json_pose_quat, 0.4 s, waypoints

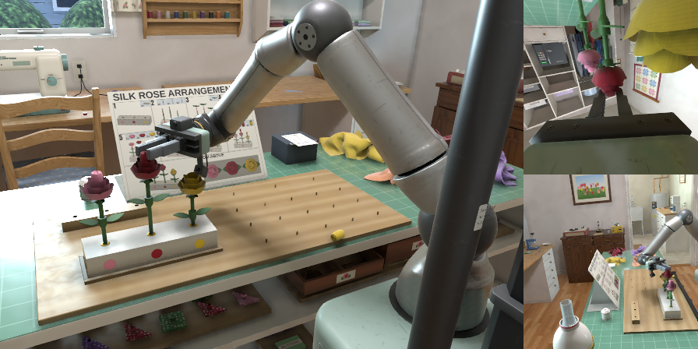R 426 401 240, -50 87 0, -87 -50 0, 20. Camera -359 564 526, 82 -43 -39, -45 -89 3
{"arm": {"position": [0.426, 0.401, 0.240], "rotation": [0.355, -0.611, 0.352, 0.613], "gripper": 0.020}}

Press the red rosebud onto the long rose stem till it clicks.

{"arm": {"rotation": [0.353, -0.611, 0.355, 0.613], "gripper": 0.032}}
